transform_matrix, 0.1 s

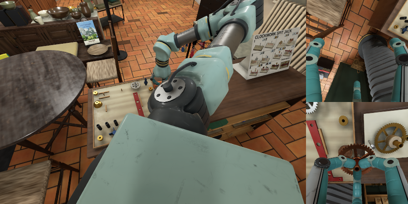R 172 -575 126, 0 1 -100, -100 -7 0, 8, tips 0 -12 132, 10 6 132, -10 7 132. L 487 56 375, 0 0 -100, 0 -100 0, 142, tips 0 82 147, 71 -41 147, -71 -41 147. Base. Head -71 53. Camera 48 -73 652, 19 -57 -80, -95 -33 0
right matrix: 0.065 -0.998 0.001 0.172 -0.998 -0.065 0.006 -0.575 -0.006 -0.001 -1.000 0.126; gripper: 0.008; thumb: 0.000 -0.012 0.132; index: 0.010 0.006 0.132; middle: -0.010 0.007 0.132
left matrix: 1.000 0.001 -0.002 0.487 0.001 -1.000 0.001 0.056 -0.002 -0.001 -1.000 0.375; gripper: 0.142; thumb: 0.000 0.082 0.147; index: 0.071 -0.041 0.147; middle: -0.071 -0.041 0.147
base: 0.000 0.000 0.000
head: -1.239 0.925

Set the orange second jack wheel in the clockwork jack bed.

right matrix: 0.083 -0.997 0.003 0.125 -0.997 -0.083 -0.001 -0.622 0.001 -0.003 -1.000 0.134; gripper: 0.000; thumb: 0.000 -0.003 0.126; index: -0.001 0.000 0.123; middle: 0.001 0.000 0.124
left matrix: 1.000 0.001 -0.001 0.488 0.001 -1.000 0.001 0.056 -0.001 -0.001 -1.000 0.375
